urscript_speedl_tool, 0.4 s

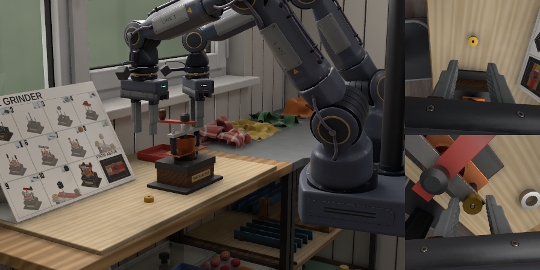R -16 345 1733, 0 100 0, -34 0 94, 34. L -138 320 1521, 0 100 0, -84 0 55, 36. Base. Camera 520, 0 22 98, 100 0 0

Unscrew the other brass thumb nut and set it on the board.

speedl(in_tool([0.001, -0.001, -0.001, 0.01, 0.00, 0.79]), a=5) # right
rq_move(255) # right
speedl(in_tool([0.001, 0.000, 0.000, 0.00, 0.00, 0.00]), a=5) # left
rq_move(171) # left
set_base([0.000, 0.000, 0.000])
